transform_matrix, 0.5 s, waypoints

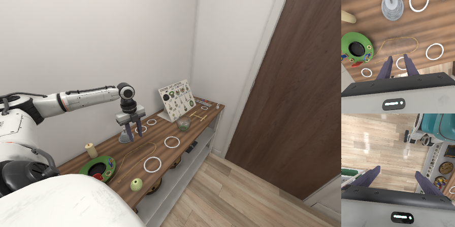R 295 -304 376, 0 0 -100, 0 100 0, 128. L 366 493 159, 1 0 -100, 99 -13 1, 41. Base. Head 40 32. Camera 138 58 590, 65 55 -53, 64 -77 0
right matrix: -1.000 0.001 0.001 0.295 0.001 1.000 0.001 -0.304 -0.001 0.001 -1.000 0.376; gripper: 0.128
left matrix: 0.134 0.991 0.005 0.366 0.991 -0.134 -0.002 0.493 -0.001 0.005 -1.000 0.159; gripper: 0.041
base: 0.000 0.000 0.000
head: 0.698 0.558

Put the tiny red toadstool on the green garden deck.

right matrix: -1.000 0.001 0.000 0.295 0.001 1.000 0.001 -0.304 0.000 0.001 -1.000 0.376
left matrix: 0.134 0.991 0.004 0.366 0.991 -0.134 -0.002 0.493 -0.001 0.005 -1.000 0.159
base: 0.137 0.000 0.002
head: 0.697 0.559
